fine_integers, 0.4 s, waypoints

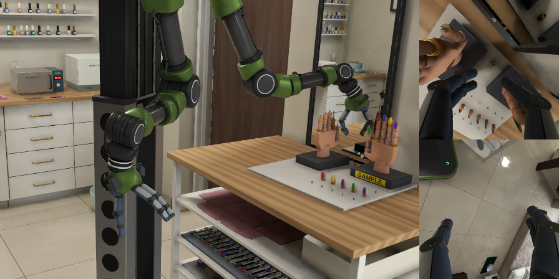R 142 -371 102, 50 0 -87, 87 0 50, 126, tips 0 -75 146, 12 74 147, -12 74 147. L 514 618 162, 1 11 -99, 99 11 3, 41, tips 0 29 145, 12 -29 147, -12 -28 146. Base. Camera 708 -1375 637, -36 89 -27, 92 38 4
14182,-37123,10248,19261,19254,5164,12610,0,-7484,14559,1152,7365,14673,-1152,7365,14673,51387,61760,16159,-20480,-22940,-1402,4072,0,2942,14528,1151,-2862,14674,-1152,-2820,14615,0,0,0

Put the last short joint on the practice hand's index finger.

14197,-37122,10240,19261,19255,5160,12610,0,-7483,14560,1151,7361,14675,-1152,7361,14675,53524,62497,6717,-18918,-23673,-1821,4142,0,2910,14509,1152,-2850,14677,-1152,-2909,14597,-1,-5,-2
